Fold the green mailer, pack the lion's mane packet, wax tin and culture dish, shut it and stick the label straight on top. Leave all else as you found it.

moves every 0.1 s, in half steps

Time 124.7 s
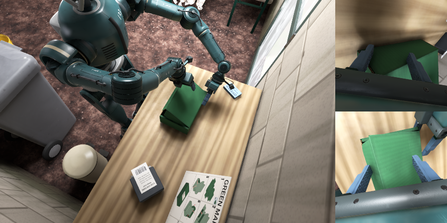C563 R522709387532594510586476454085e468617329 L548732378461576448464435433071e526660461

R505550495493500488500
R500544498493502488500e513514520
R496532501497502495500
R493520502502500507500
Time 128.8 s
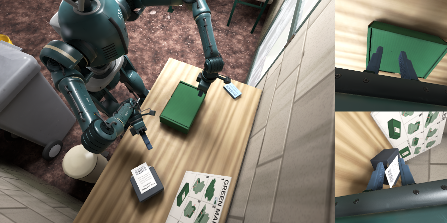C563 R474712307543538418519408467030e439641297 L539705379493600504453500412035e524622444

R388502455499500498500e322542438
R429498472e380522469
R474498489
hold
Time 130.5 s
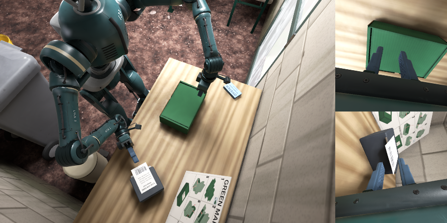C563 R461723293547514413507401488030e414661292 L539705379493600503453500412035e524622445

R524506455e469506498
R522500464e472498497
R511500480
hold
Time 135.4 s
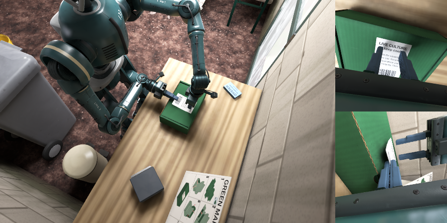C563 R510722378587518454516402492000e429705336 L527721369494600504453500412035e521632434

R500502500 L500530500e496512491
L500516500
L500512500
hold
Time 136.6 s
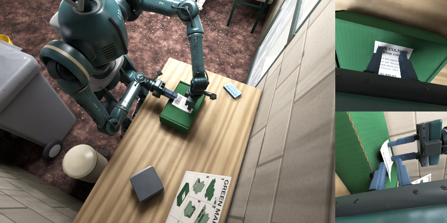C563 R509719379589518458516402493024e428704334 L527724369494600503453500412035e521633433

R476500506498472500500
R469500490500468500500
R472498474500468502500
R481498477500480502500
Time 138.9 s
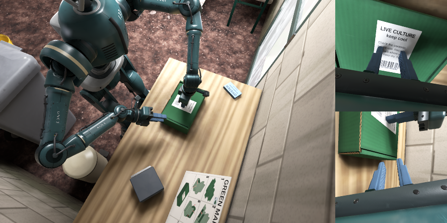C563 R493713342587549507548413507024e396657290 L519724374494600504453500412035e522630436

R488484443499492518540 L502514500
R498496477500498506540
R502504499501500502539
R502504500
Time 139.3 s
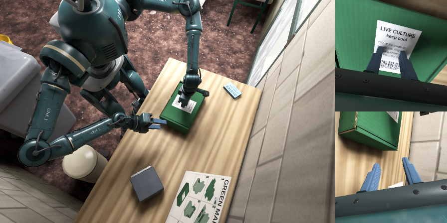C563 R491711335583555509555417509046e390650289 L519724374494600503453500412035e522630436

R502502499500500500500
hold
hold
L500510500
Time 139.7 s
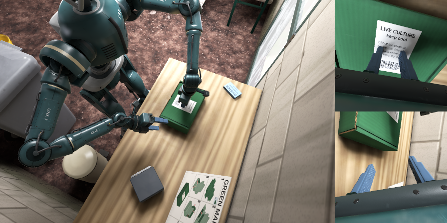C563 R491711335583555509555417509071e390650289 L519724374494600503453500412035e522630436

L500494500
L493476502
L467470516e499462512
L443484531e499462512
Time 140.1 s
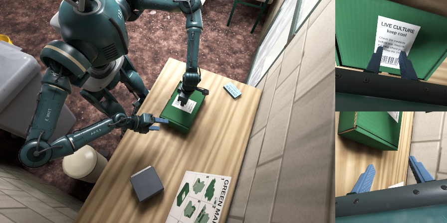C563 R492711335583555509555417508071e390650289 L516720375494600503453500412035e522626438

L457516524e499486504
L483536510e501514496
R500502500 L498534501e503526497
L502518499e504522501
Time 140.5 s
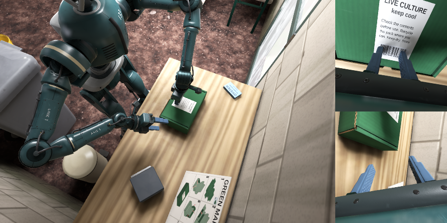C563 R491711335583555509555417508071e390650289 L510724378494600503453500412035e522626438

L502516499e502518499
L502510499e503514503
L500490500e505504512
L501460502e504482517
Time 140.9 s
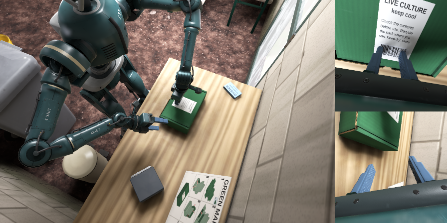C563 R491711335583555509555417509071e390650289 L511724378494600503453500412035e523628439

L511424515
L524408535500500500537
L544432563
L559468585e514472592
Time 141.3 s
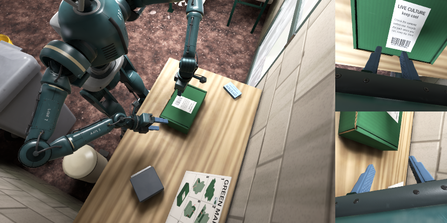C563 R491711335583555509555417508071e390650289 L514709383494600503453500412040e525619450

L566488597e512486598
L569492600e507492601
L567494600e503506600
L563494592e500520597
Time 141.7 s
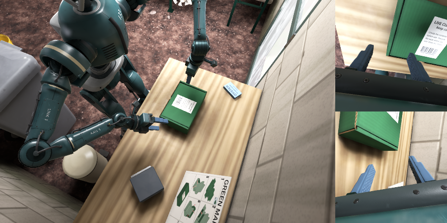C563 R491711335583555509555417508071e390650289 L530706406494600503453500412072e527617472

L539498557
L513500522
hold
hold
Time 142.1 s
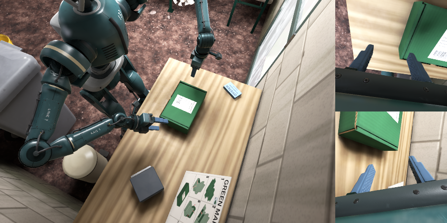C563 R491711335583555509555417508071e390650289 L535705413494600503453500412072e526620480

hold
hold
R500500502 L502500499
hold
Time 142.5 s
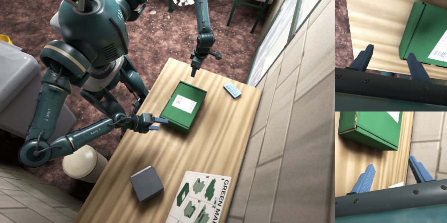C563 R491711335583555509555417508071e390650289 L535705413494600504453500412072e526619479

hold
L500502500
R498500501
hold
R500500500
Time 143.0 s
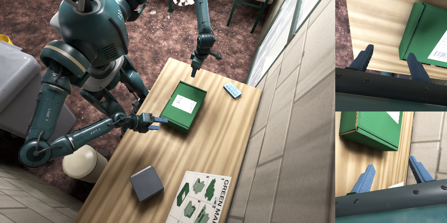C563 R491711335583555509555417509071e390650289 L535706413494600504453500412072e527620479

hold
hold
hold
hold
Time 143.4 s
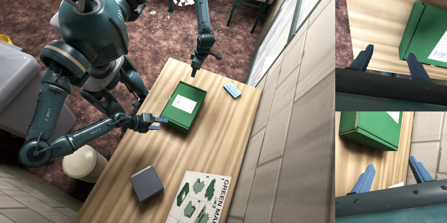C563 R491711335583555509555417508071e390650289 L535706413494600504453500412072e527620479

hold
hold
hold
hold
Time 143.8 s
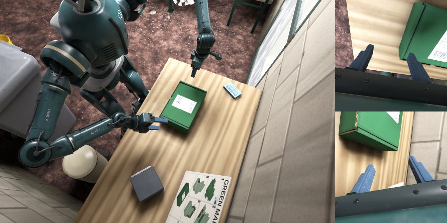C563 R491711335583555509555417508071e390650289 L535706413494600504453500412072e527620479

done
